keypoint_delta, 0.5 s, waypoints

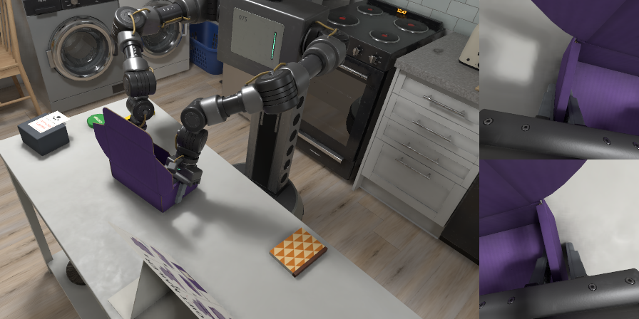R -309 898 996, -23 93 -29, -78 0 63, 24. L -128 899 856, -23 93 -29, -79 0 61, 14. Camera 918, 5 65 76, 100 -8 0

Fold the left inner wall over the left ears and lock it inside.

R501451503540498461454498530 L502451503451497529539499460
